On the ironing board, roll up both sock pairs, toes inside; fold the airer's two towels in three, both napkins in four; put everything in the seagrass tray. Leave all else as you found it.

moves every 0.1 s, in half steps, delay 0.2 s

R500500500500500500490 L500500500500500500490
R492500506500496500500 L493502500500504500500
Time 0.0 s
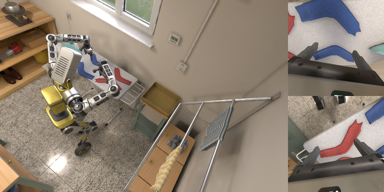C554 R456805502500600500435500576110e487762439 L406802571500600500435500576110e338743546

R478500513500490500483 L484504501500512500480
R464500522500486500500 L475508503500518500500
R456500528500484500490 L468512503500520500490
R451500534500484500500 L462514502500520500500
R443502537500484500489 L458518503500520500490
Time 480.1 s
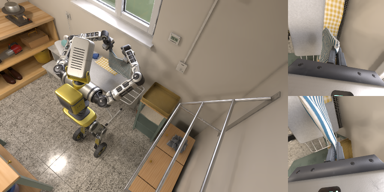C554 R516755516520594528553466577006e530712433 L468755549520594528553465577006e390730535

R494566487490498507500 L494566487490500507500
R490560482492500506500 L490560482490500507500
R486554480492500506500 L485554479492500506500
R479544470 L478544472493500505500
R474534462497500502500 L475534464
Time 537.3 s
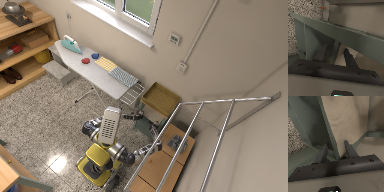C554 R617923450540569560538427557053e596843359 L573923481540569561538427557053e484864432

R495504493497500502494 L494504495497500502494
R497502495 L494502495
R498504494498498501494 L494504495498500501494
R497502492 L494502495
R496504491498500501494 L494504495498500501494
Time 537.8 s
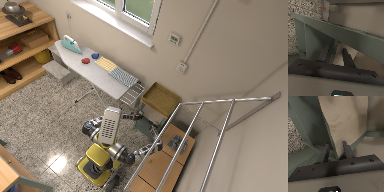C554 R617922450540569560538427557043e596842358 L573922480540569560538427557043e482865433

R495502493 L494502492
R495504493497500502494 L493504493497500502494
R495504493 L493504493
R496506491498500501496 L493506493498498501496
R496504491 L494504492
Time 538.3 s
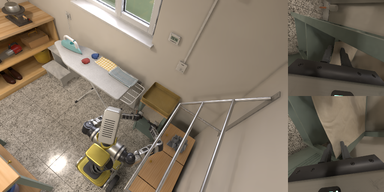C554 R616921449540569561538427557028e597841357 L572921478541568560538427557027e480865435

hold
hold
hold
R498504497498500501494 L496504498500500503494
R495502493 L494502495
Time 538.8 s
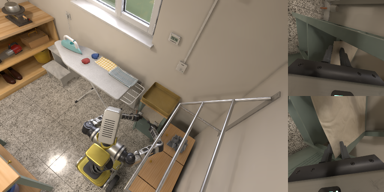C554 R615921447540569561538427557025e598841356 L571921477540568561537427557024e479865435

R496502491498500501494 L493504493497500502494
R497500492 L494500495
R497500495497500502494 L495500496498500501494
R498494497 L498496497
R499496496498500501497 L498498497498500501497
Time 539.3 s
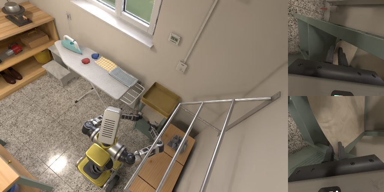C554 R614919447540568561538427557008e598840355 L570919476540569561538427557007e478865436

R502496499 L499496498
R500502500500500500497
hold
R500500500 L498500501500500500497
hold
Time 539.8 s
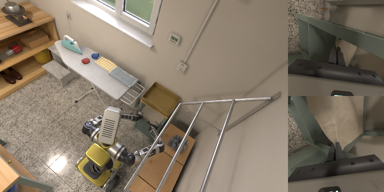C554 R614918446540569561538428558002e599839354 L570918475540569560538428558002e478865437

hold
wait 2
B497500500
B488500500
B474500500
B460500500
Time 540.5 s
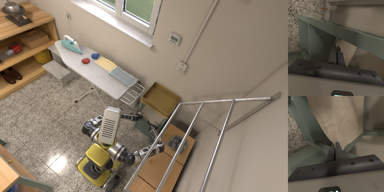C554 R614918445540569560538428558002e599839354 L569918475540569560538428558002e477865437

B450500500
B442500500
B438500500
B436500500
B439500500
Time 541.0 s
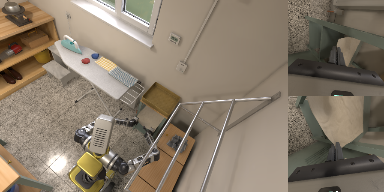C554 R600918425540569560538428558002e587839336 L556919455540569560538428558002e465865419

B444500500
B453500500
B463500500
L501502502 B476500500
B490500501
